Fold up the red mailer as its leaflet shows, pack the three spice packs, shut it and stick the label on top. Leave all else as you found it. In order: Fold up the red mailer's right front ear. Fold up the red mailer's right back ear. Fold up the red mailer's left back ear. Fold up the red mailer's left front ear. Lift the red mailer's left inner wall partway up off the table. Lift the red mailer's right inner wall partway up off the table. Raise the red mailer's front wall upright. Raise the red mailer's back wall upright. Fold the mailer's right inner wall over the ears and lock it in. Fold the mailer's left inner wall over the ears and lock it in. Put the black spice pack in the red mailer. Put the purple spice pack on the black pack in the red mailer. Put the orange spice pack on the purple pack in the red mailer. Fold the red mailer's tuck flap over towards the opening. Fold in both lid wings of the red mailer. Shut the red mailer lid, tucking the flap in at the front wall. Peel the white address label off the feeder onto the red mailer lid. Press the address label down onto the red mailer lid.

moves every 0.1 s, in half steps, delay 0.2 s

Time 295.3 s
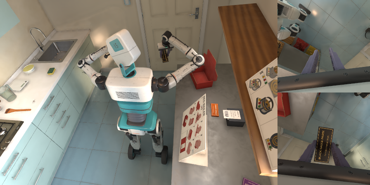C547 R515750577490594534401495485053e571720509 L415767576516598507445503583040e336728556

hold
R547526489490502499500
R597552475480502496500
R615560471478502496500
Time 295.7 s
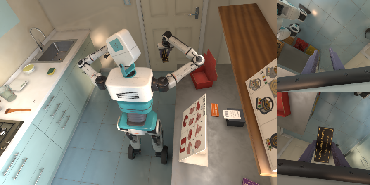C547 R516750577490594533401495485053e571720509 L415767576516598507445503583040e336728556

R613558471478502496500
R609558472478502494500
R611558473477502494500
R613558471477504494500e508510475
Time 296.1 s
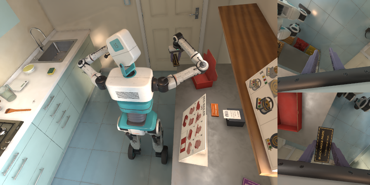C547 R541764571493598516401495487053e577727500 L416767577516598507445503583040e336728556

R611556471478504494500e506508480
R609556472478502494500e503510490
R609556472478502494500e500512502
R611556473479502492500e495506512
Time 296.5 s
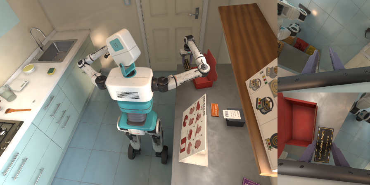C547 R566777565497600499401497490053e579730494 L415767576516598507445503583040e336727556

R607558474479502492500
R582554482484502494500
R553548489490500495500
R527528495
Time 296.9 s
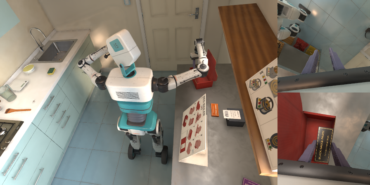C547 R590790559500598482400499492053e578732496 L415767577516598507445503583040e336728556

R506506501500500498500
hold
R498498502
hold
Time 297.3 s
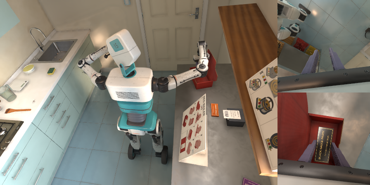C547 R595795558502598480400500492053e578734498 L415767577516598507445503583040e336728556

hold
R500554502
R502604502
R502604502
R500578502500500500500
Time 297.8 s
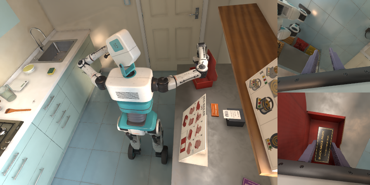C547 R595803558502598479400500492053e577735499 L415767576516598507445503583040e336728556

R500548500
R500524500500500500519
R500508500
hold
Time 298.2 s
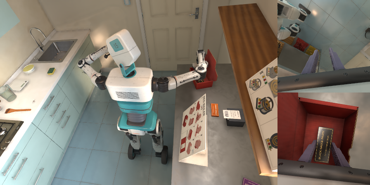C547 R595819558502598479400500492053e576742500 L415767577516598507445503583040e336728556

hold
hold
hold
hold
